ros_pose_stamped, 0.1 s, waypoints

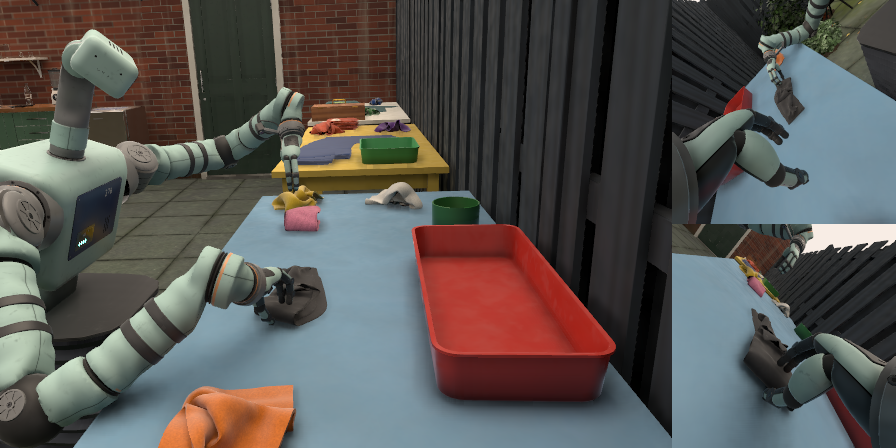R 537 -170 24, 16 37 -91, 37 84 41, 35, tips 13 15 105, 18 63 105, 3 63 106. L 511 254 152, 0 0 -100, -21 98 0, 50, tips 13 -8 105, 18 -71 105, 3 -71 105. Base. Camera 700 -1008 425, -6 96 -29, 100 5 -4
right_pose: {position: {x: 0.5366, y: -0.1698, z: 0.0240}, orientation: {x: 0.200, y: 0.958, z: 0.203, w: 0.043}}
right_gripper: {position: 0.0350}
right_thumb: {thumb_x: 0.0127, thumb_y: 0.0154, thumb_z: 0.1045}
right_index: {index_x: 0.0177, index_y: 0.0626, index_z: 0.1052}
right_middle: {middle_x: 0.0033, middle_y: 0.0634, middle_z: 0.1055}
left_pose: {position: {x: 0.5114, y: 0.2536, z: 0.1522}, orientation: {x: -0.107, y: 0.994, z: 0.001, w: 0.001}}
left_gripper: {position: 0.0498}
left_thumb: {thumb_x: 0.0126, thumb_y: -0.0082, thumb_z: 0.1047}
left_index: {index_x: 0.0177, index_y: -0.0705, index_z: 0.1054}
left_middle: {middle_x: 0.0034, middle_y: -0.0707, middle_z: 0.1052}
base: {forward: 0.0000, left: 0.0000, turn_left: 0.000}

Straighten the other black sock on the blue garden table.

right_pose: {position: {x: 0.5365, y: -0.1694, z: 0.0217}, orientation: {x: 0.197, y: 0.959, z: 0.198, w: 0.039}}
right_gripper: {position: 0.0357}
right_thumb: {thumb_x: 0.0127, thumb_y: 0.0141, thumb_z: 0.1045}
right_index: {index_x: 0.0177, index_y: 0.0642, index_z: 0.1055}
right_middle: {middle_x: 0.0033, middle_y: 0.0640, middle_z: 0.1056}
left_pose: {position: {x: 0.5118, y: 0.2542, z: 0.1518}, orientation: {x: -0.110, y: 0.994, z: 0.003, w: 0.000}}
left_gripper: {position: 0.0497}
left_thumb: {thumb_x: 0.0129, thumb_y: -0.0082, thumb_z: 0.1049}
left_index: {index_x: 0.0177, index_y: -0.0707, index_z: 0.1054}
left_middle: {middle_x: 0.0035, middle_y: -0.0703, middle_z: 0.1052}
base: {forward: 0.0000, left: -0.0010, turn_left: 0.000}
